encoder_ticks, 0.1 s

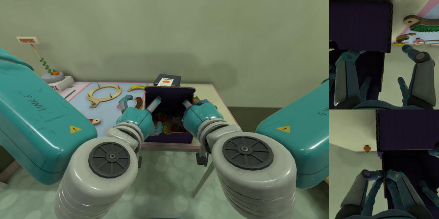R joints 58 26 -104 118 -19 -102 69, 409 -77 892, 94 8 -33, 19 69 70, 3, tips 0 -9 122, 5 0 122, 0 7 122, -9 0 122. L joints 66 20 -111 114 -11 -104 79, 406 59 880, 93 -8 -35, -20 70 -69, 100, tips 0 58 123, 57 0 124, 0 -55 123, -58 0 123. Torso joints 493. Base. Head 0 40. Camera 160 1 1096, 77 0 -64, 0 -100 0
2712,2348,868,3392,1828,887,2836,3,0,-9,122,5,0,122,0,7,122,-9,0,122,2799,2275,788,3350,1928,861,2946,100,0,58,123,57,0,124,0,-55,123,-58,0,123,493,0,0,2048,2049,2504

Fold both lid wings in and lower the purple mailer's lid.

2708,2347,864,3387,1830,895,2838,0,0,-2,118,-12,3,110,0,-11,110,10,3,110,2800,2275,776,3356,1906,862,2950,126,0,58,123,75,0,118,0,-88,111,-58,0,123,493,0,0,2048,2049,2503
